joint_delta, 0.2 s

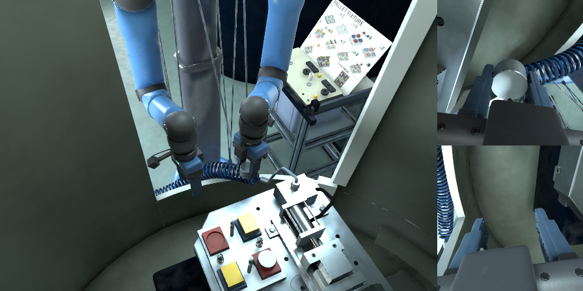R joints -2 -13 132 0 -113 -99, 357 -204 411, 12 0 -99, 97 19 12, 64. L joints -40 4 115 0 -113 -35, 376 -30 415, 9 -7 -99, -96 -27 -7, 43. Torso joints 806. Base. Camera 891 -332 1252, -58 24 -78, 38 92 0

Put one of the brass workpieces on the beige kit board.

R502557503501500516500 L531426560498499499488 B500500500
